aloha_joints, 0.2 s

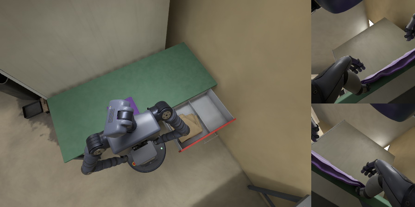R joints -32 26 -59 85 -136 -82 136, 186 -92 845, 91 14 -39, 38 5 92, 47, tips 15 16 125, 21 77 125, 4 77 126, -13 77 122, -28 79 109. L joints -12 38 -89 87 -118 -98 129, 182 134 845, 90 -18 -38, -38 8 -92, 46, tips 15 -16 124, 21 -77 126, 4 -78 125, -13 -78 122, -28 -79 110. Torso joints 804. Base. Camera -177 -26 2183, 33 -19 -92, -47 -88 1
[-0.212, 0.667, -1.562, 1.523, -2.056, -1.706, 2.258, 0.48, 0.015, -0.016, 0.124, 0.021, -0.077, 0.126, 0.004, -0.078, 0.125, -0.013, -0.078, 0.122, -0.028, -0.079, 0.110, -0.553, 0.460, -1.035, 1.491, -2.377, -1.439, 2.366, 0.48, 0.015, 0.016, 0.125, 0.021, 0.077, 0.125, 0.004, 0.077, 0.126, -0.013, 0.077, 0.122, -0.028, 0.079, 0.109, 0.804, 0.000, 0.000, 0.000]

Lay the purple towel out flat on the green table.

[-0.215, 0.687, -1.562, 1.564, -2.049, -1.687, 2.235, 0.45, 0.015, -0.019, 0.124, 0.021, -0.075, 0.126, 0.004, -0.077, 0.125, -0.013, -0.074, 0.122, -0.028, -0.076, 0.110, -0.561, 0.474, -1.031, 1.532, -2.364, -1.413, 2.346, 0.44, 0.015, 0.018, 0.124, 0.021, 0.076, 0.125, 0.004, 0.077, 0.125, -0.013, 0.074, 0.122, -0.028, 0.076, 0.109, 0.804, 0.000, 0.000, 0.000]
